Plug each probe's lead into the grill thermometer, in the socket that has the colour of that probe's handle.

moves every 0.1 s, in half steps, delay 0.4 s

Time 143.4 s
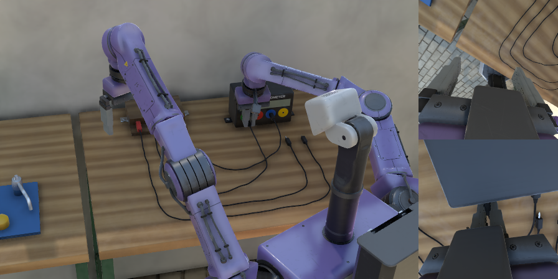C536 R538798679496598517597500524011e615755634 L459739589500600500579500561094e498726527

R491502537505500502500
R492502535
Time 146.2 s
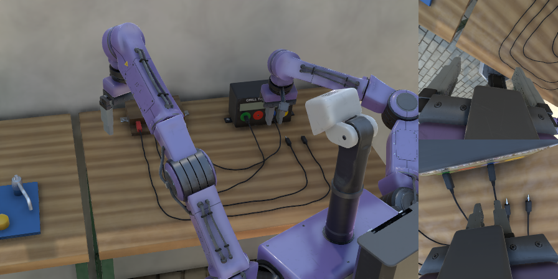C536 R561792671495598518597500524022e643754632 L459739589500600500579500561094e498726527

hold
hold
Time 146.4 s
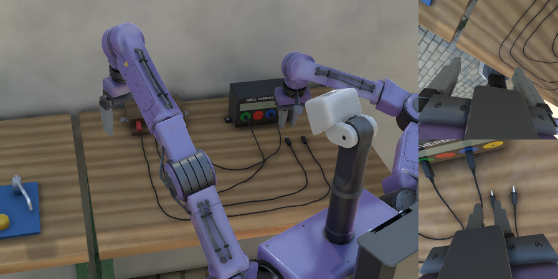C536 R568791668495598517597501524022e648755631 L460739589500600500579500561094e498726527

R502542499
R502580499e511536510
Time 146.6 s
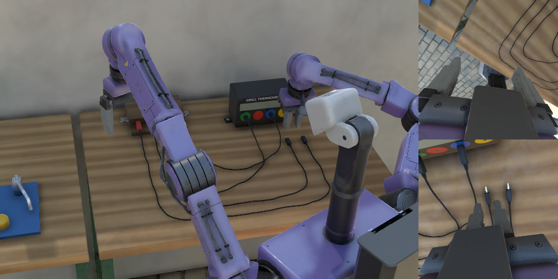C536 R569791667495598517597500524022e648755631 L459739589500600500579500561094e498726527

R499592498e512542512
R496572500
